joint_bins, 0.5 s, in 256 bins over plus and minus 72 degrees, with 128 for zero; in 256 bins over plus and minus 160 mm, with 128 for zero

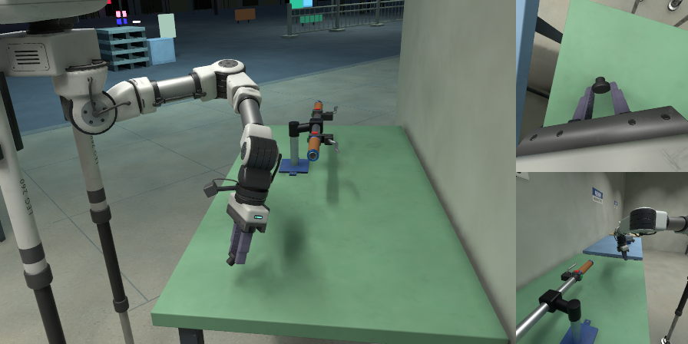R joints -41 95 104 116 74 68 80, 610 -162 60, -23 -21 -95, -52 85 -7, 30. Torso joints 658. Base. Camera 794 -946 578, -15 91 -38, 99 15 -4

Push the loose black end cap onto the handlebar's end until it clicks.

124 150 126 139 151 139 163 0 128 128 128 128
